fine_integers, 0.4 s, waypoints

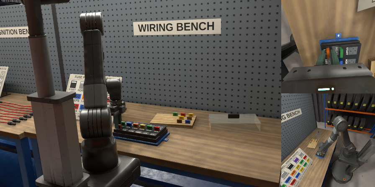R 433 152 67, 1 0 -100, 100 0 1, 20. Base. Camera -800 -688 659, 84 47 -27, 47 -88 -6
43262,15171,6720,22198,22125,48,1987,0,0,0

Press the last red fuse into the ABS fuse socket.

45558,13651,10134,22217,22201,-16,1987,3,-2,0
